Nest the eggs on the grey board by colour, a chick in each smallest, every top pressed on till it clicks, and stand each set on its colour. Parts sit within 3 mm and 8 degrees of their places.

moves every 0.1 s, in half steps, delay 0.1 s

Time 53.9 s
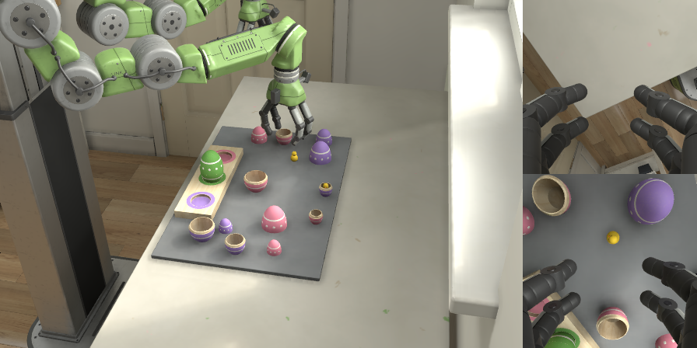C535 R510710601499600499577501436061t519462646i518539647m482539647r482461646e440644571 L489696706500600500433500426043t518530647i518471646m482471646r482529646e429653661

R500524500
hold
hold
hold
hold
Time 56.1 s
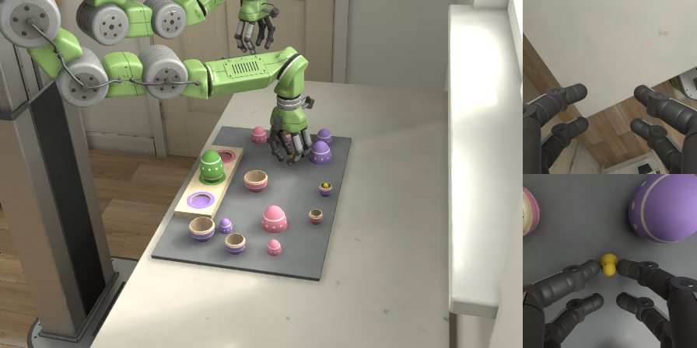C535 R511726602500600500575500434014t519484645i518514645m482514645r482486645e440650571 L489695706500600500433500426043t518530647i518471646m482471646r482529646e429653661

Rt500503501i500497501m500497501r500502501
Rt500504500i500495500m500495500r500504500
Rt500504500i500495500m500495500r500505500
Rt500505500r500505500
Rt500503499i500496498m500497499r500503499
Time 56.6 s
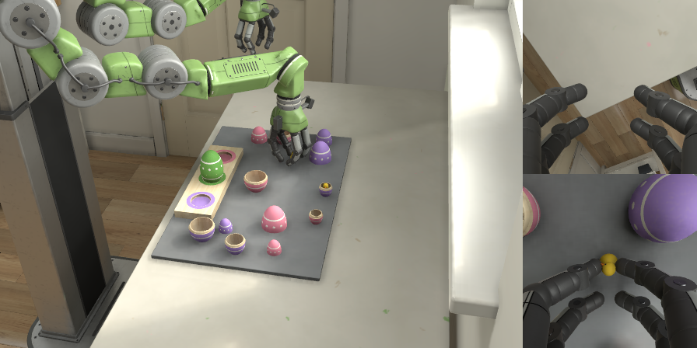C535 R511726602500600500575500434010t519487647i518512647m482510647r482488647e440650571 L488695706500600500433500426043t518530647i518471646m482471646r482529646e429653661

R497498499i500495498
R497496499
R499488498501496502500t500502499i500496498m500499499
R499476494500486500500
R502464486500474500500
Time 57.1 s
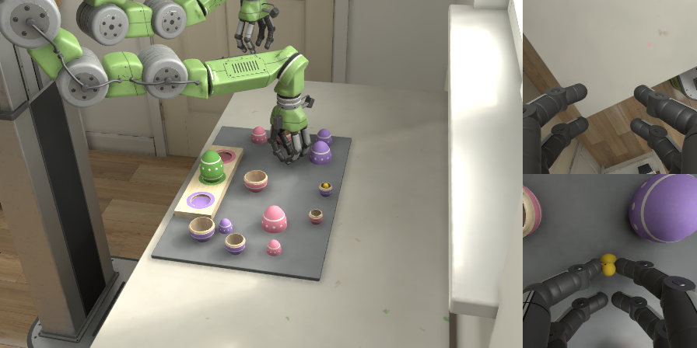C535 R511724601500600500577500436009t519487647i518512647m482508645r482490645e440649571 L489695706500600500433500426043t518530647i518471646m482471646r482529646e429653661

R504460467500464500500
R511456446500460500500
R517464421500456500500
R524470406500454500500
R524480397500452500500
